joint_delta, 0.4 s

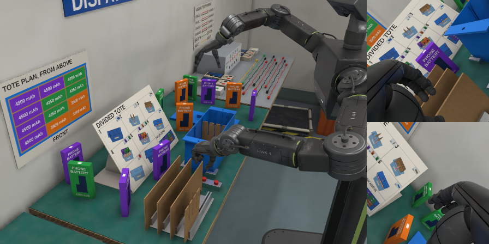R joints 118 51 -109 107 76 -67 60, 561 -200 364, 0 0 -100, 100 0 0, 81, tips 13 -10 103, 18 89 104, 3 90 105, -11 90 102, -24 88 86. L joints 55 73 -68 105 85 -34 -12, 528 289 183, 16 -9 -98, -77 61 -18, 28, tips 13 -19 104, 20 -60 105, 5 -60 105, -8 -34 55, -18 -33 50. Torso joints 789. Base. Camera 462 1233 839, 12 -87 -47, -99 -15 2

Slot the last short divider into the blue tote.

R500500500500500500500500 L475556512432460528622501t500500500i500500500m500500500r500500500l500500499 B500500500
